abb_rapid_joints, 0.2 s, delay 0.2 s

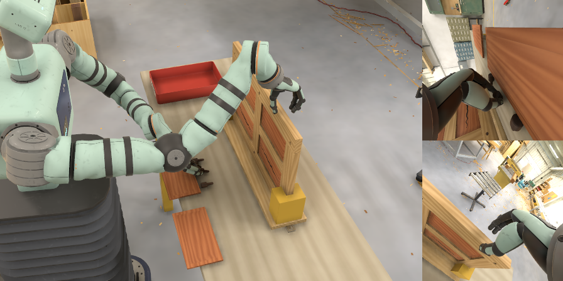R joints 82 13 -10 60 60 -118 58, 652 -76 339, 0 0 -100, 99 14 0, 34, tips 13 16 105, 18 62 106, 4 62 105. L joints 27 35 -55 114 21 -55 -5, 439 45 20, 72 10 -69, -14 99 0, 5, tips 13 -27 105, 13 -52 105, 6 -38 53. Torso joints 307. Base. Camera 335 -989 1075, 10 74 -67, 99 -14 0
T_ROB_R: MoveAbsJ [81.8,12.9,-9.9,60.3,60.1,-117.8,58.1], vmax, fine, tool0;
T_ROB_R: g_MoveTo 33.8;
T_ROB_R: Set_thumb [12.9,15.7,104.5];
T_ROB_R: Set_index [17.8,62.1,105.5];
T_ROB_R: Set_middle [3.6,62.2,105.2];
T_ROB_L: MoveAbsJ [27.3,34.8,-54.8,114.2,21.0,-55.1,-5.5], vmax, fine, tool0;
T_ROB_L: g_MoveTo 5.0;
T_ROB_L: Set_thumb [13.0,-27.2,104.5];
T_ROB_L: Set_index [12.8,-51.9,105.4];
T_ROB_L: Set_middle [5.8,-37.7,52.9];
Set_torso [307.4];
Set_base [0.0,0.0,0.0];

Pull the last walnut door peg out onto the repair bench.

T_ROB_R: MoveAbsJ [81.6,12.9,-9.9,60.4,60.0,-117.6,57.9], vmax, fine, tool0;
T_ROB_R: g_MoveTo 33.3;
T_ROB_R: Set_thumb [12.8,16.1,104.5];
T_ROB_R: Set_index [18.0,61.5,105.5];
T_ROB_R: Set_middle [3.6,62.0,105.2];
T_ROB_L: MoveAbsJ [27.0,34.7,-54.9,113.6,20.4,-54.3,-5.7], vmax, fine, tool0;
T_ROB_L: g_MoveTo 0.0;
T_ROB_L: Set_thumb [13.2,-33.3,103.0];
T_ROB_L: Set_index [13.9,-45.8,103.7];
T_ROB_L: Set_middle [5.8,-37.6,53.4];
Set_base [-0.1,0.0,0.0];
